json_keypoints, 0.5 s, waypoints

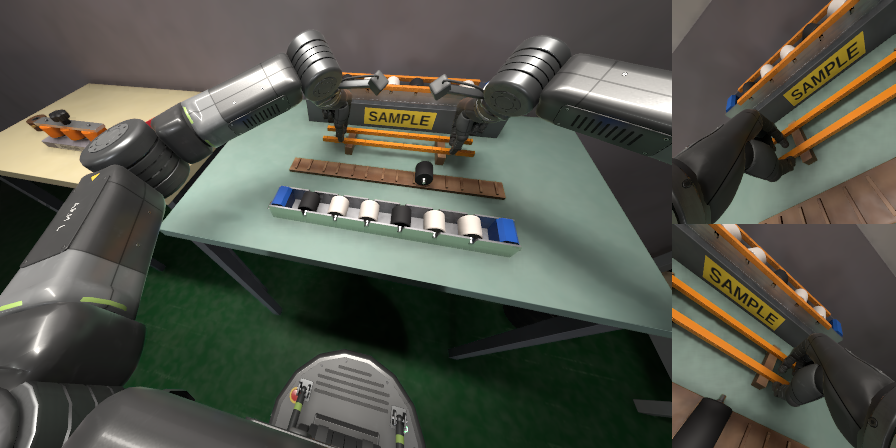R 667 -130 50, 7 0 -100, 100 1 7, 7, tips 15 30 125, 16 61 126, 6 43 74, -10 40 66, -21 39 60. L 666 137 51, 7 0 -100, -100 0 -7, 6, tips 15 -32 124, 16 -63 125, 6 -43 75, -10 -40 66, -22 -39 60. Base. Camera 165 19 387, 55 17 -82, 23 -97 -4
{"right": {"points": [659.2, -130.0, 169.7, 654.0, -130.4, 49.1, 680.9, -130.2, 50.9], "thumb": [15.2, 29.8, 124.5], "index": [15.7, 60.6, 126.1], "middle": [6.3, 43.0, 74.0], "ring": [-10.0, 40.4, 66.0], "little": [-21.5, 39.1, 59.6]}, "left": {"points": [658.5, 137.1, 170.6, 653.4, 137.5, 50.1, 679.2, 137.4, 51.7], "thumb": [15.2, -32.2, 124.2], "index": [15.6, -62.9, 125.4], "middle": [6.2, -43.1, 74.5], "ring": [-10.2, -40.3, 65.8], "little": [-21.6, -39.0, 59.9]}, "base": [0.0, 0.0, 0.000]}

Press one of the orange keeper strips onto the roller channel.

{"right": {"points": [659.3, -129.7, 158.9, 658.0, -129.8, 38.5, 677.9, -129.7, 39.9], "thumb": [15.7, 43.3, 120.8], "index": [18.1, 42.7, 121.3], "middle": [6.2, 43.3, 73.6], "ring": [-10.1, 40.4, 65.4], "little": [-21.3, 39.1, 58.6]}, "left": {"points": [658.5, 135.7, 158.4, 656.6, 136.0, 38.0, 676.7, 136.0, 39.4], "thumb": [15.7, -39.3, 122.9], "index": [16.7, -52.6, 123.8], "middle": [6.2, -43.1, 73.6], "ring": [-10.2, -40.4, 65.8], "little": [-21.4, -39.0, 60.0]}, "base": [0.1, -0.1, 0.000]}
